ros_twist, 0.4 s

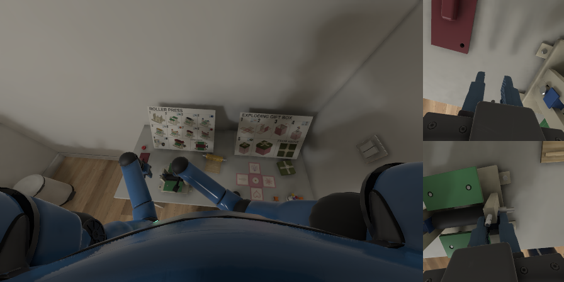R 365 127 93, 12 5 -99, -14 -99 -7, 20. L 394 360 61, 0 0 -100, 0 -100 0, 28. Base. Camera 99 -4 882, 53 -3 -85, -6 -100 0

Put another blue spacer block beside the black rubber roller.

right_twist: {linear: {x: 0.000, y: 0.000, z: -0.024}, angular: {x: 0.00, y: 0.00, z: 0.00}}
right_gripper: {position: 0.000}
left_twist: {linear: {x: 0.000, y: 0.000, z: 0.000}, angular: {x: 0.00, y: 0.00, z: 0.00}}
left_gripper: {position: 0.028}
cmd_vel: {linear: {x: 0.000, y: 0.000}, angular: {z: 0.000}}
